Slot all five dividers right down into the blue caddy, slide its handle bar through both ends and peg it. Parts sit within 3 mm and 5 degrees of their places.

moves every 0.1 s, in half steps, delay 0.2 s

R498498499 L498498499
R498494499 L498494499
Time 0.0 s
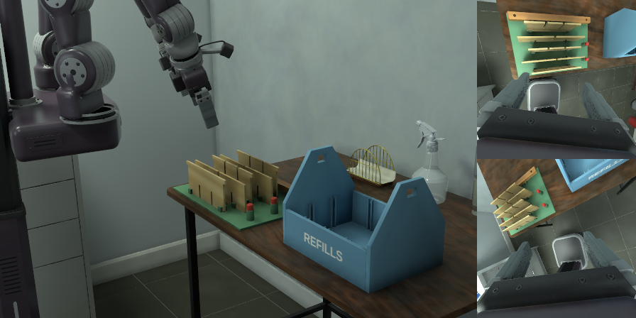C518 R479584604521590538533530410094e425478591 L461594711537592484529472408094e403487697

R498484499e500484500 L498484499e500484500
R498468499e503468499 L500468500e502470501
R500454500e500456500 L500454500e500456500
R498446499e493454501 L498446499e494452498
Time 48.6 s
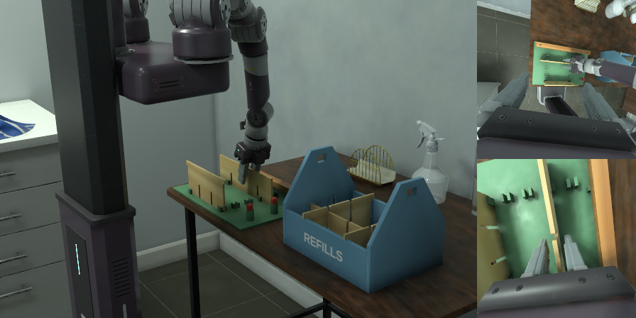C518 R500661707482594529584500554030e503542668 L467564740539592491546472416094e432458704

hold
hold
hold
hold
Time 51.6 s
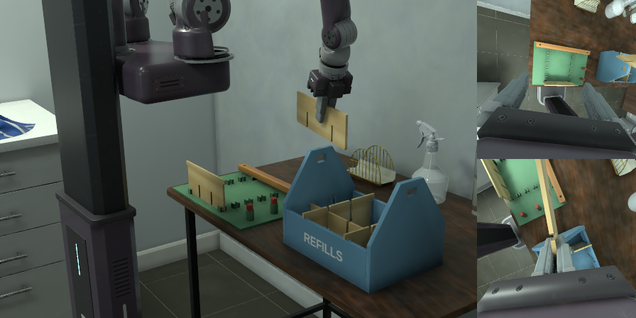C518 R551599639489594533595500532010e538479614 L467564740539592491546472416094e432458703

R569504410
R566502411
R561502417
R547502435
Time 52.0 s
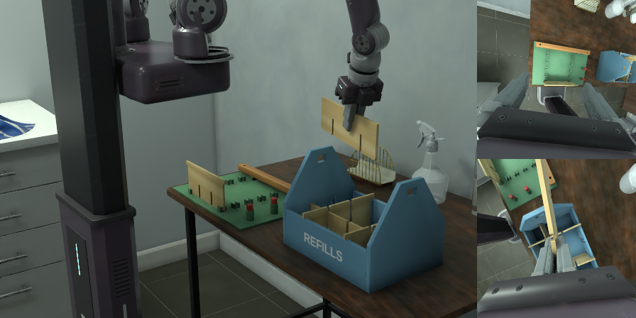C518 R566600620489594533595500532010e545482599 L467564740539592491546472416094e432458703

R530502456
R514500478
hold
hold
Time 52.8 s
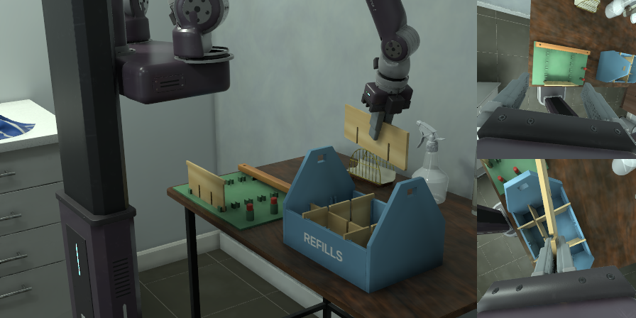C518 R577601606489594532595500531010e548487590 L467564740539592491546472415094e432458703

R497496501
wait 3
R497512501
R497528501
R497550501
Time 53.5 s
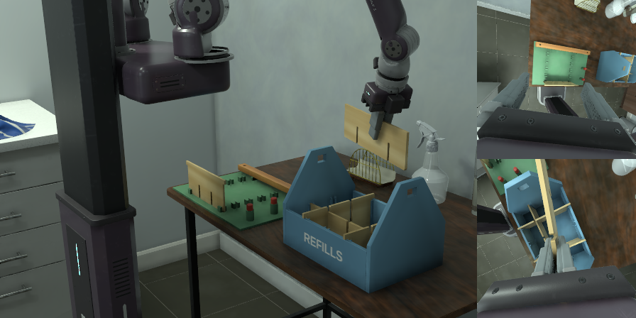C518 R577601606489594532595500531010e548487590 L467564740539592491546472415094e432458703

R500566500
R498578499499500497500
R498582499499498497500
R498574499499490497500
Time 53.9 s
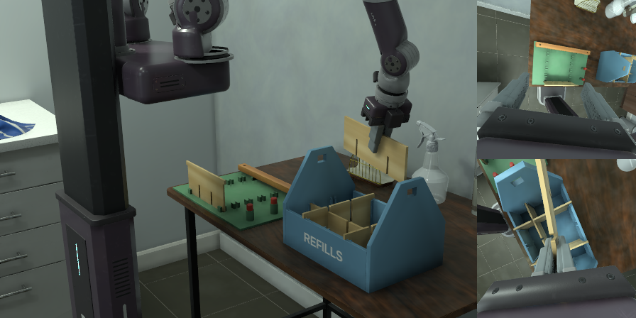C518 R577611606489594532595501532010e552495590 L467564740539592491546472416094e432458703

R499562502501482498500
R499544502501474498500
R502532501500472500500
R500520500500476500500
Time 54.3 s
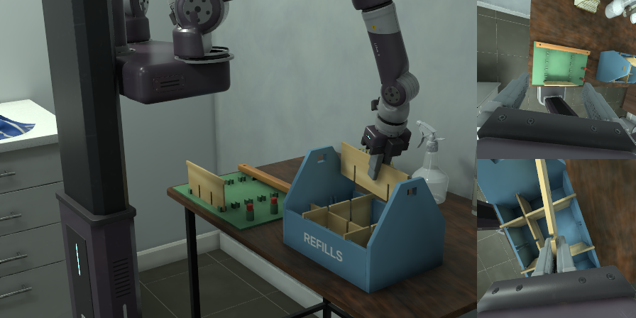C518 R577627606487594531592500538010e556509590 L467564740539592491546472415094e432458703

R497512501500484500500
R497502501
R497498501500496500500
hold
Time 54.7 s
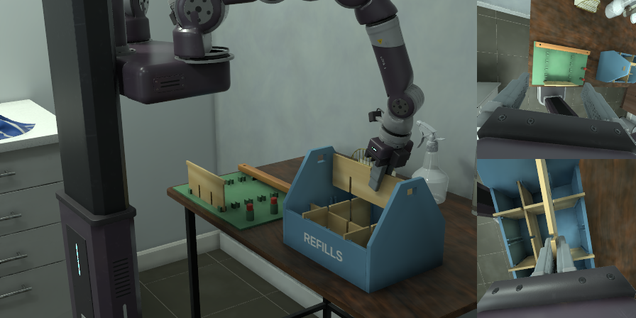C518 R578632606482594529585500553010e557516592 L467564740539592491546472415094e432458703

hold
R496508500
R496518500501498498500
R496522500
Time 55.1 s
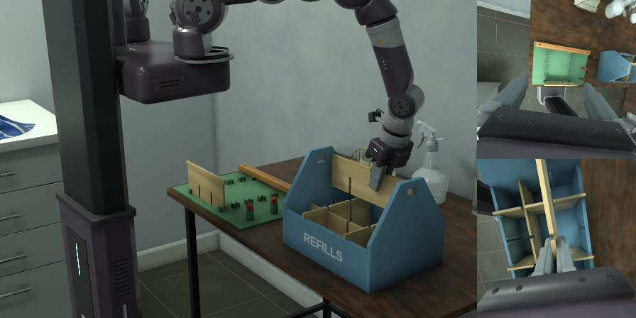C518 R578632606482594528584500554010e557516592 L467564740539592491546472415094e432458703

R497522501
R497522501
R497524501
R497524501
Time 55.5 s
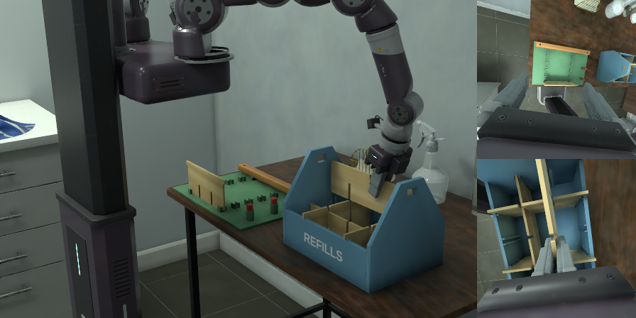C518 R578637606482594528584499555010e558520592 L467564740539592491546472415094e432458703

R497526501
R497536501
R496546500
R496552500
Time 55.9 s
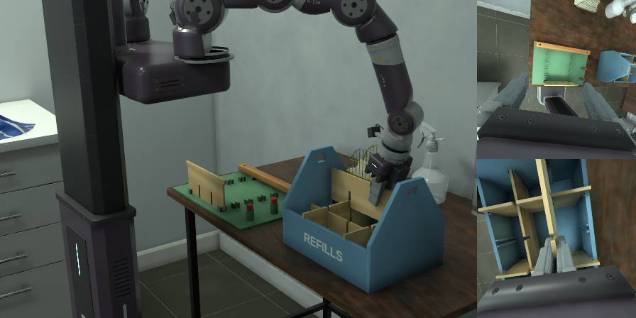C518 R578642606482594529584499555010e558525591 L467564740539592491546472415094e432458703

R496554500
R496552500
R496548500
R496536500
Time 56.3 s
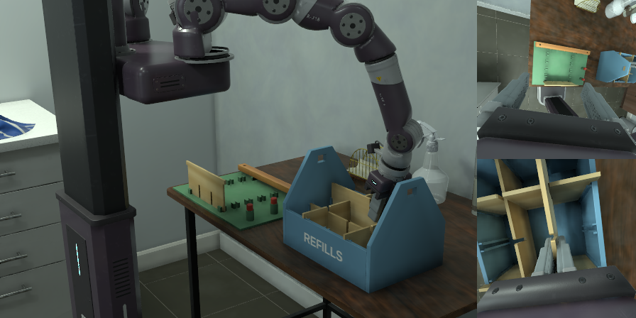C518 R578653606482594529584499555010e557536592 L467564740539592491546472415094e432458703

R496522500
R496510500
hold
hold
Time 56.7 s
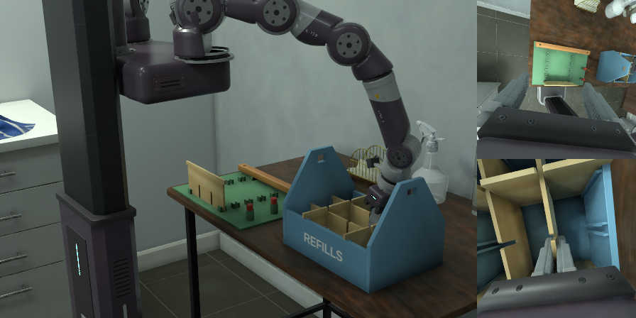C518 R578661607482594529584499555010e556545592 L467564740539592491546472415094e432458703

hold
R494500498500500500520
hold
hold
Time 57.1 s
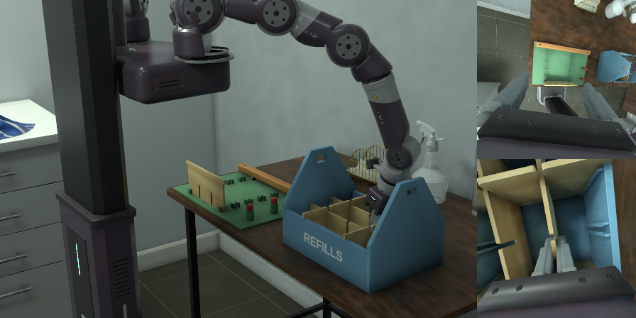C518 R578661607482594528584499555010e556545592 L467564740539592491546472416094e432458703

R500498500
R499490502
R497474501
R492448503
R485422511502500501500
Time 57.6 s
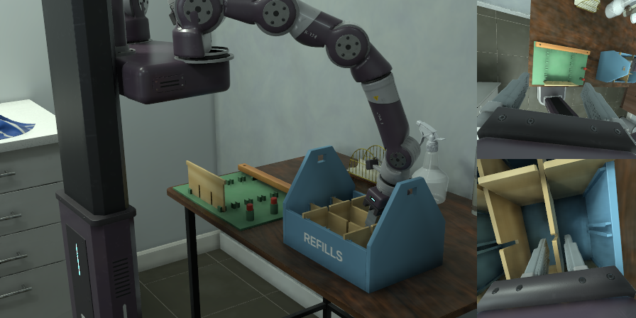C518 R577661606482594528584499555030e556545592 L467564740539592491546472415094e432458703

R471406522503500503500
R455404533503500503500
R445408542505500504500
R439412546507500505500
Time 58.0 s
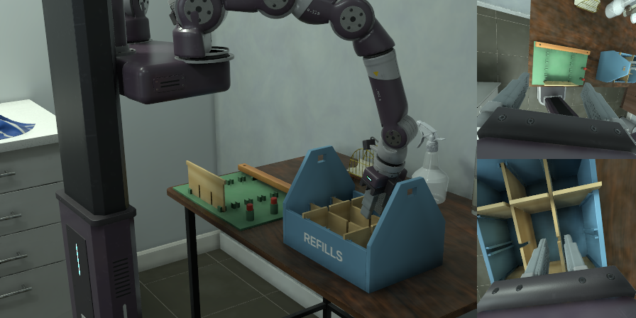C518 R575647609482594529584499554030e557529593 L467564740539592491546472415094e432458703

R437414547
R437414547506498507500
R437416547506498507500
R436418549507500505500
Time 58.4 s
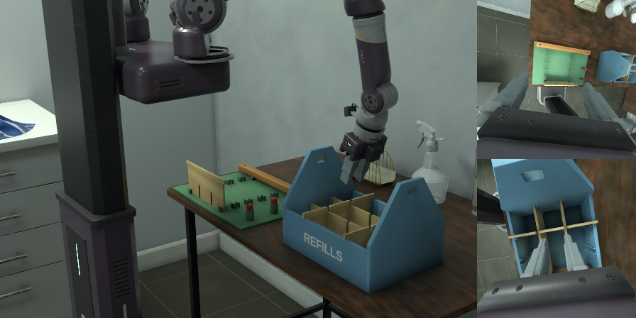C518 R563629618481593532584499554030e554508598 L467564740539592491546472416094e432458703

R430424551507500505500
R424432557507500505500
R419450561506500507500e468454545 Le500502500
R413470565508500508500e470474550
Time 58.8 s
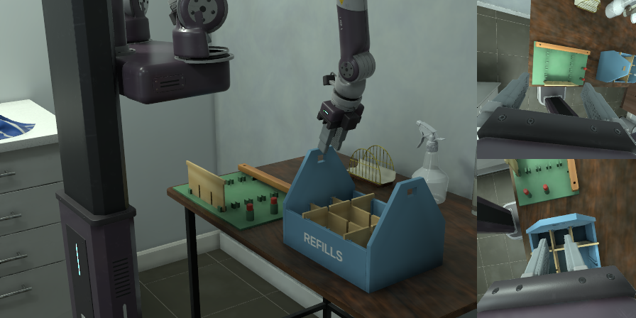C518 R550612628478591535584499554030e547492605 L467564740539592491546472415094e432458703

R411494566508500506500e470498555 Le502500501
R411514566508500506500
R414530563507500505500
R418542561507500503500
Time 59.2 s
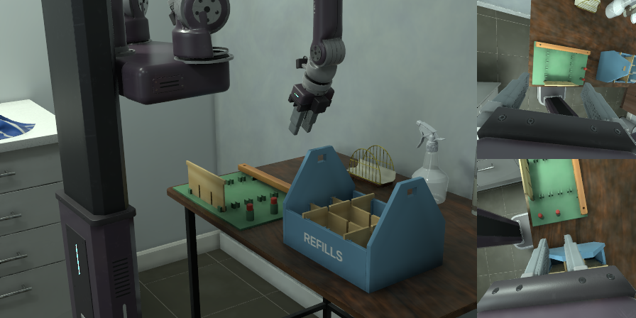C518 R532606642475589539584500554030e539486616 L467564740539592491546472416094e432459703

R418546559507500503500
R419548557507500503500
R421548558506500502500
R420548559506500502500
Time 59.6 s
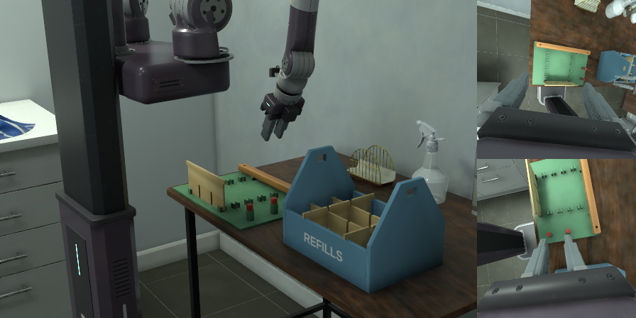C518 R515614655472586542584500554030e532495630 L467564740539592491546472416094e432458703

R420548559507500503500
R421548558507502503500e433560571
R421548558507502503500e426560566 Le499500497
R420550559507500503500
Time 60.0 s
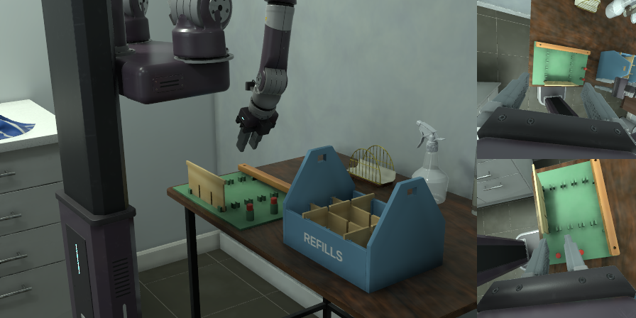C518 R498624668470584545584500555030e519507645 L467564740539592491546472416094e432458703

R421548558507500503500
R424546555507500503500
R437538547
R454528532504500502500
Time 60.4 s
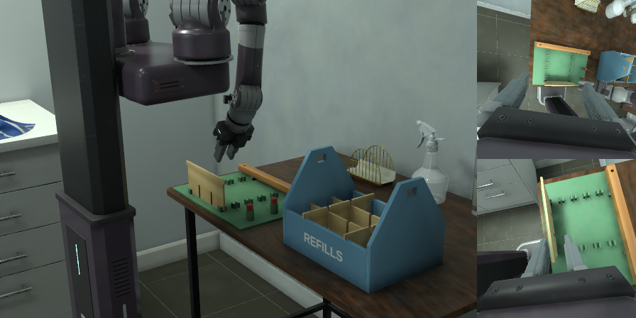C518 R482635681468582548584500555030e503519658 L467564740539592491546472416094e432459703

R472514519
hold
R497500501
R501500498502500501500
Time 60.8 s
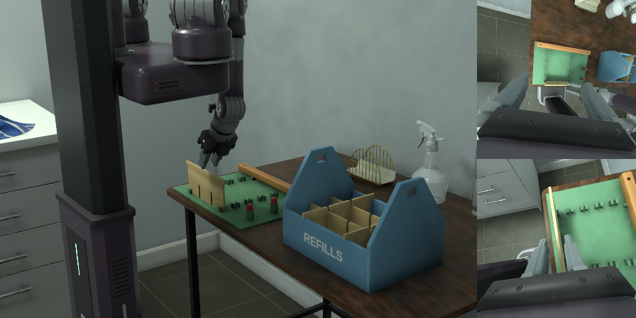C518 R472642688467580550584500555030e492526662 L467564740539592491546472416094e432459703

hold
hold
R496510505
R492524509
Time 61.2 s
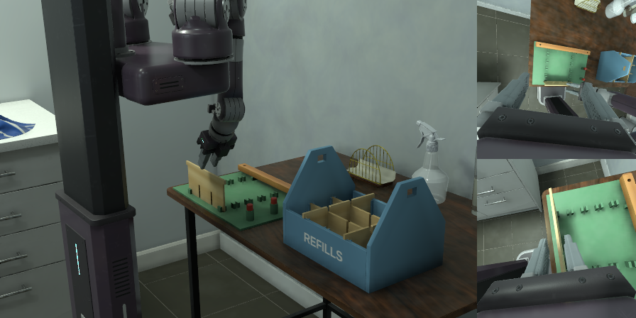C518 R471642689467580550584500555030e491527662 L467564740539592491546472416094e432459703

R487540514
R487550516
R487548514
R491540511
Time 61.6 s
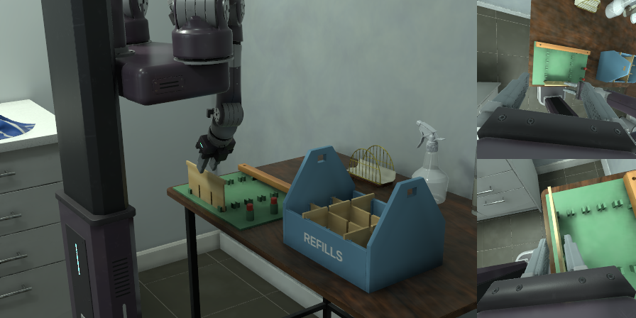C518 R470647691467580550584500555030e490532663 L467564740539592491546472416094e432459703

R492528509
R496518505
R497508501
hold
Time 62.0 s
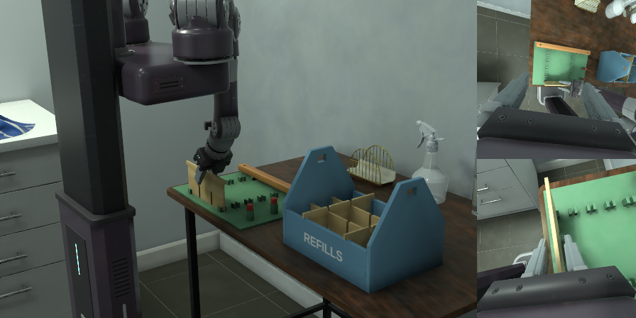C518 R467656694467580550584500555030e487541663 L467564740539592491546472416094e432459703

hold
R501498498500500500470
hold
hold
hold
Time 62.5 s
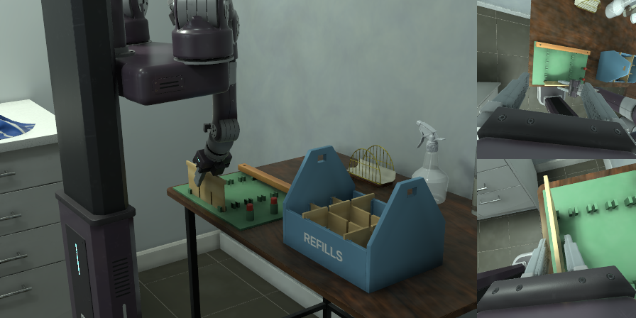C518 R467657695467580550584500555030e487542663 L467564740539592491546472416094e432459703

hold
hold
hold
hold
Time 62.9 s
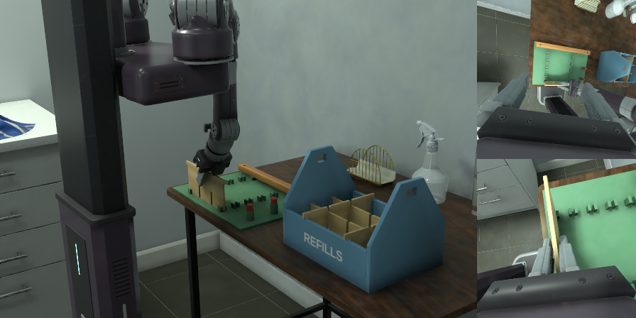C518 R467657695467580550584500555010e487542663 L467564740539592491546472416094e432459703

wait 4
R500498496
hold
hold
R500498496
hold
R500496496 L500500496
R501482494 L503510497503506499500
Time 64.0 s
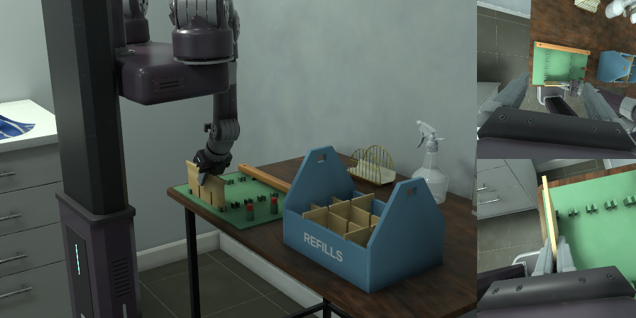C518 R468657695467580551584500554010e487542663 L467564740539592491546472416094e432459703

R503462488 L508524501503512499495
R510432481 L515546506503522497500
R517410470 L518566508506530496497
R525400461 L522576509508536497500
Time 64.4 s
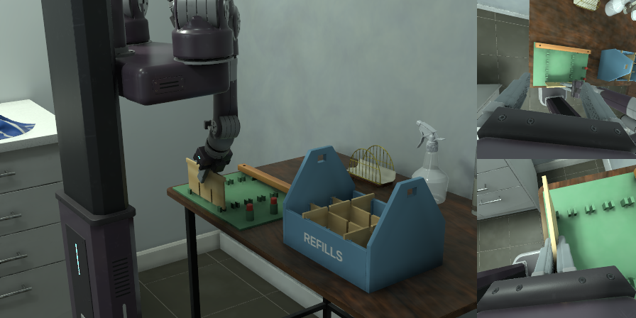C518 R468653694467580551584500555010e487538663 L468567741539592490542473413089e433460705

R534404451502502501500 L524580510510538498496
R543410445502508501500 L524580510509538495500
R551418441499514502500e550422454 L524580510509538495496
R563426440499522502500e548428429 L523580512510538496500e516540529
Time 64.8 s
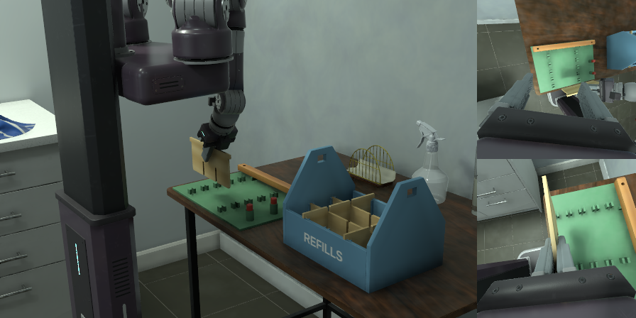C518 R473634686468580551584499554010e493519660 L472583744537591484519476405082e439471718

R572436437500530500500e546436413 L523580512510536496497e532572546
R578440435500534500500e545442415 L523580512508538497500e532576546
R579440436500536500500e543440414 L523582512508538497496e531580539
R581442437500536500500e540442412 L523582512509536495500e529582530
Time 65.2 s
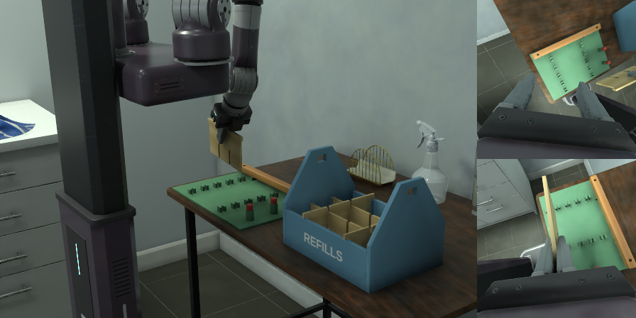C518 R486618673475580555591500540010e504504646 L478600746535591479491481402075e446486728

R579442436498536499500 L523580512510538496496e526582522
R580442434498536499500 L522580514510538496500
R582444435500536500500 L522582514509538495496
R585448434500536500500 L522582514509538495500
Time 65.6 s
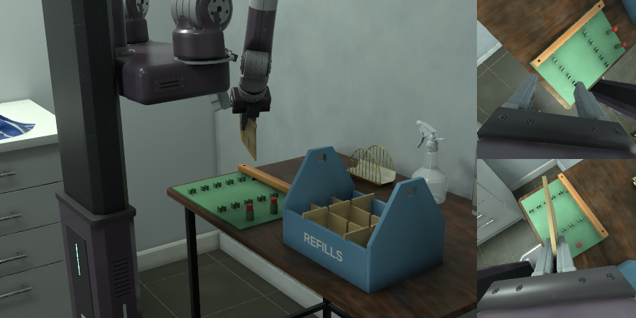C518 R503606660490580560599500516010e512491627 L483617749530592474464486408067e452503735

R587452433498538499500 L522580514510536496497
R589460429498538499500 L522580514510536496500
R592470428499538497500 L522580516510538496496
R595484425498538499500 L522580516509538495500
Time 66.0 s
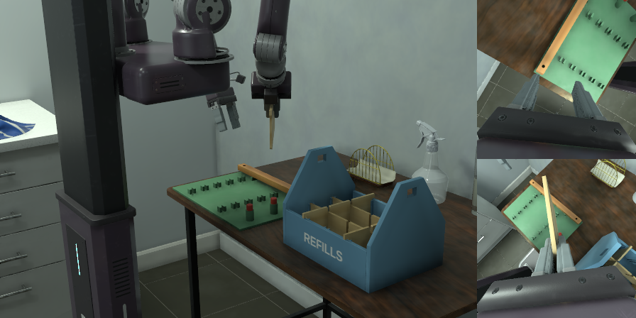C518 R521595646506580560599501490010e517480610 L488635753525592471440492421060e457522738

R596494423500538500500 L522574516509534495500
R596510423498538499500 L517556512509526495500
R593526424498538499500 L510536507506516496500
R585544428499540497500 L505518504505508498500
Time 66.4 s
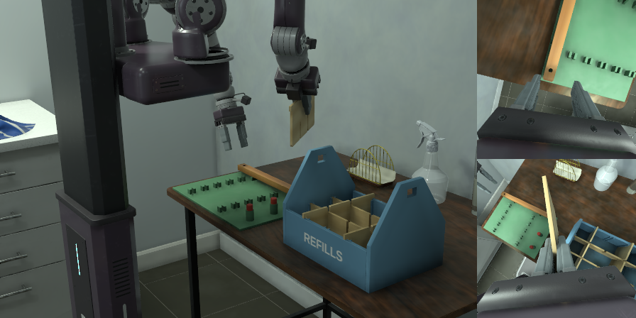C518 R540591631521580557593501464010e521476597 L492652756519593470421497439056e461542737

R576562434499542497500
R565580445498542499500
R553592453496540498500
R543596460496538498500
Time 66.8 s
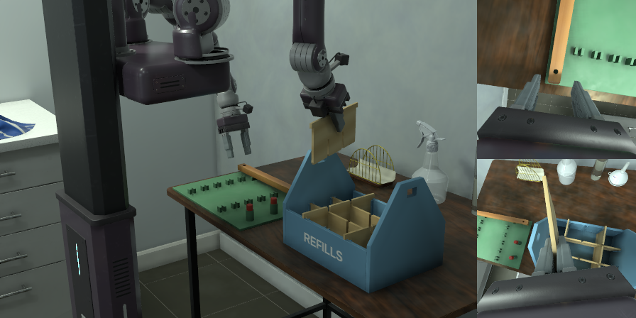C518 R558600617536579549580501440010e528485589 L494657757518594471416500446056e461549736

R537592464496534498500
R527572472498528499500
R517548481498520499500
R507522490
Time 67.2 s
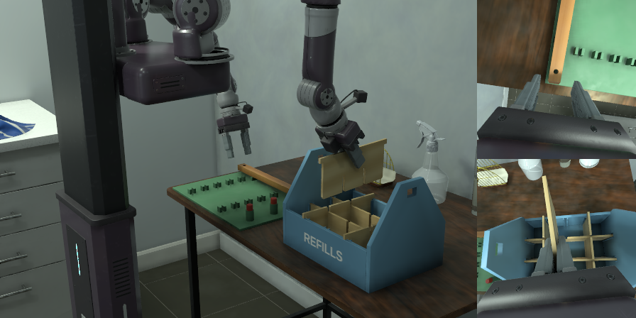C518 R568620608547580538561501421010e535505587 L494657757518594472416500446056e461549736

hold
hold
hold
hold
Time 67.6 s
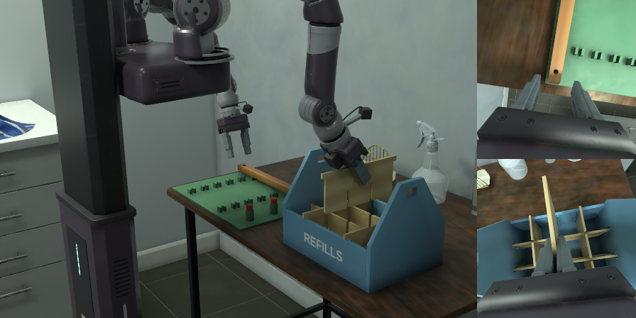C518 R570626606550580533554500416010e536511587 L494657757518594472416500446056e461549736

R501498498
L498498499
hold
hold
R497510501
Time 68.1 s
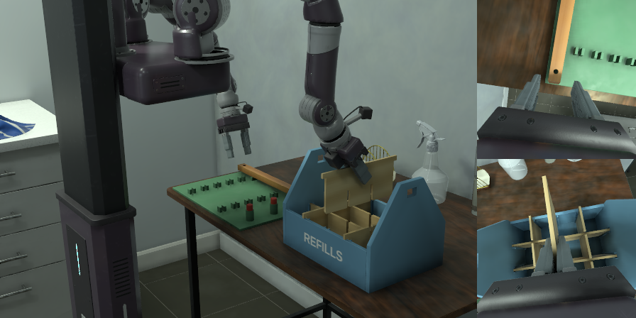C518 R570626606550580533554500416010e536511587 L494657757518594471416500446056e461549736

R499520502
R499524502
R500522500 L498498499
R498520499
R496520498
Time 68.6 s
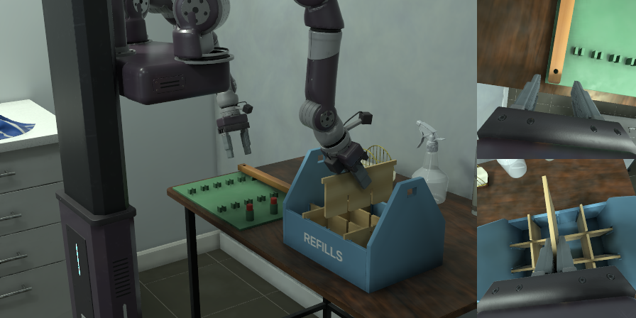C518 R571630606550580533554500416010e537515587 L494657757518594472416500446056e461549736

R496520498
R498522499
R501522498
R496528498
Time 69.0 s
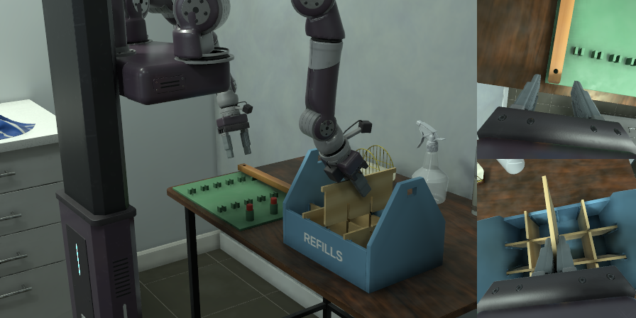C518 R570635606550580533554500416010e538520587 L494657757518594472416500446056e461549736

R494538498
R496546498
R496550498 L498498499
R496550498
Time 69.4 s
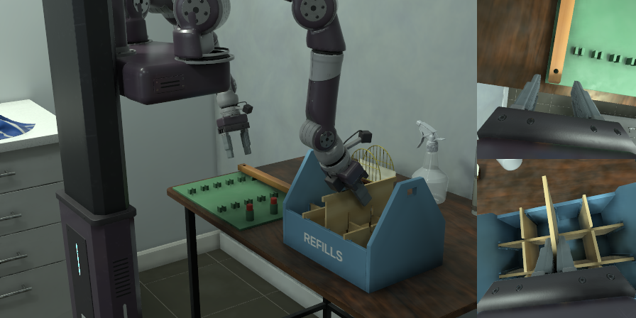C518 R571641607551579533554500416010e538526587 L494657757518594472416500446056e461549736

R496544498
R496538498
R496528498
R496520498
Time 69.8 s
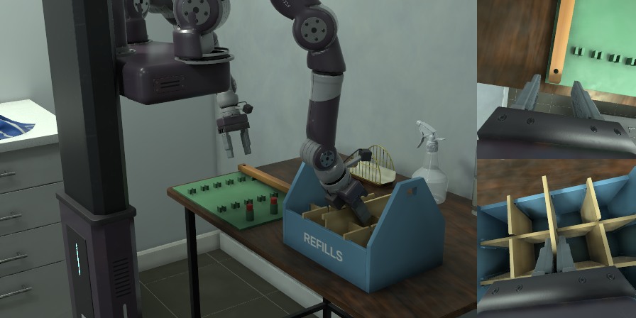C518 R571652607551580533554500416010e538537587 L494657757518594472416500446056e461549736

hold
hold
R496500498
hold
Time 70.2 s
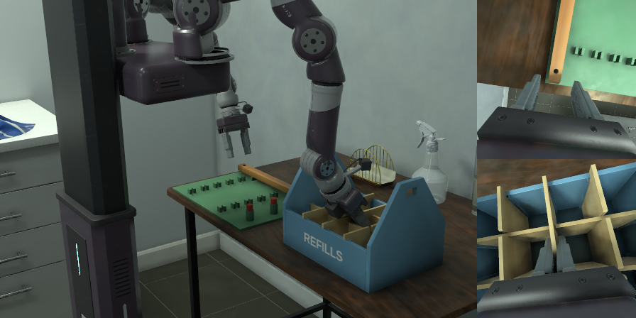C518 R571657607551580533554500416010e538542587 L494657757518594471416500446056e461549736

R498498499
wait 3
R498498499500500500520
hold
hold
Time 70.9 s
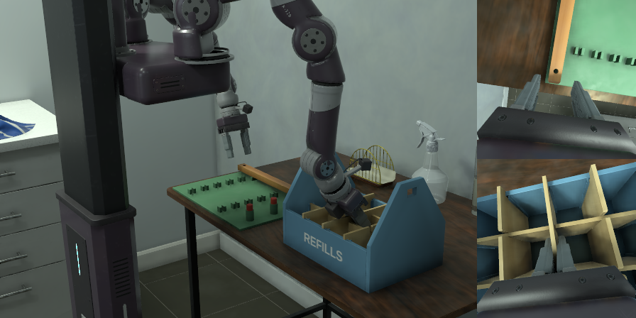C518 R571657607551580533554500416011e538542587 L494657757518594471416500446056e461549736

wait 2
R498488499 L501510498
R496474498 L502526496
R493448497 L504542491
R487424495500498500500 L507550488
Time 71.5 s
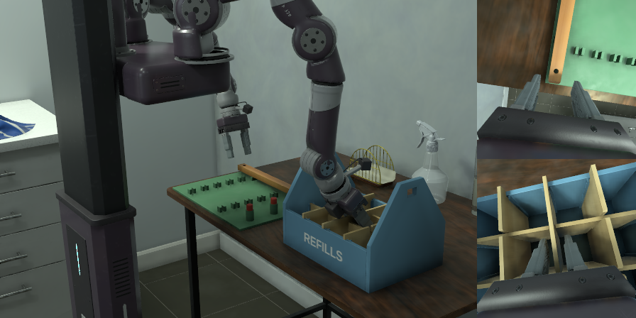C518 R571656607550580533554500416030e538541587 L494658757518594471416500446056e461550736

R478410491501496498500 L505542489
R467406486503494499500 L503528493501498498460
R457408484503492499500 L502512496501500498460
R450412481503490497500 L500504496500500500460
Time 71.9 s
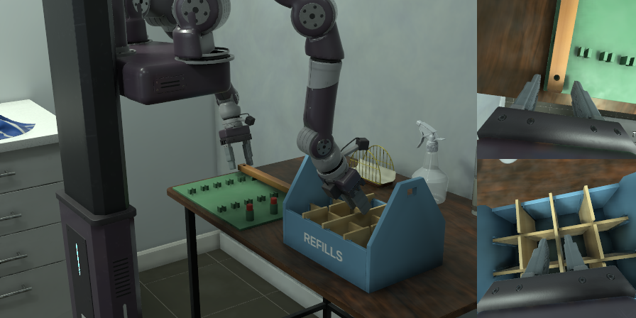C518 R568642605551580533555499417030e537527586 L495667755518594471416499446056e460561733

R446416479503490497500 L500498500500500500474
R445418476503490497500
R446420479503490497500
R448424480503490497500
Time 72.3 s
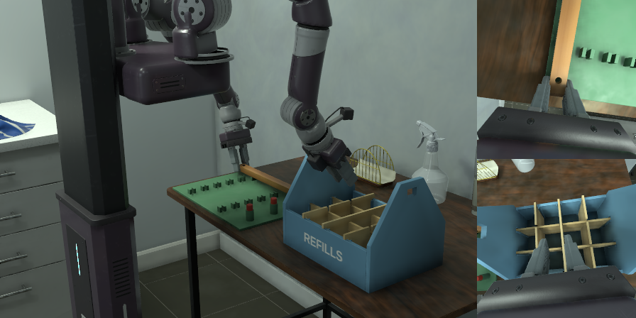C518 R558623601550578537560499420030e531509579 L496669755518594471416499446026e460564731

R459440485503492499500
R474460489503494499500
R487480495
R495492496502498501500
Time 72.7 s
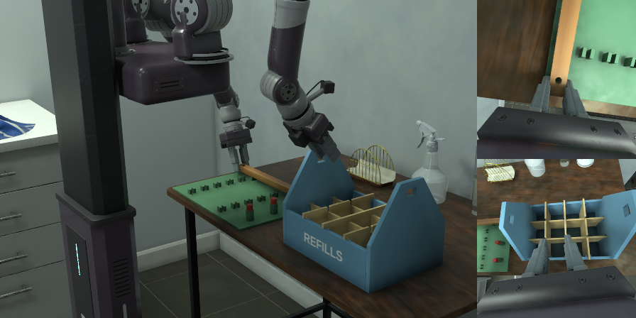C518 R548608597549577541565499424030e521495571 L496669755518594471416499445026e460565731

hold
hold
R498498499
hold
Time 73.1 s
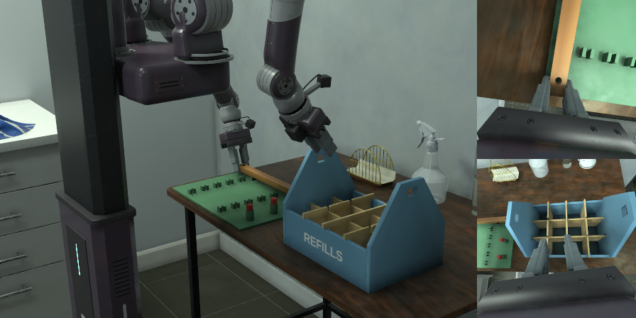C518 R547606596548577542566500425030e519492570 L496669755518594471416499446026e460565731

hold
R497498501
hold
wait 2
L498484499
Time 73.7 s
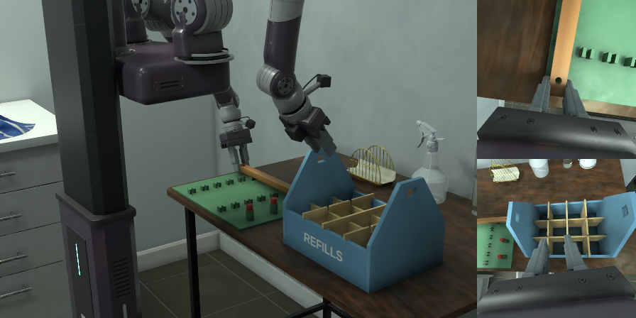C518 R546605597548577542566500425030e519492570 L496669755518594471416499446026e460564731

L497464497
L496434490
L492412479498500499500
L484400467
L475400452
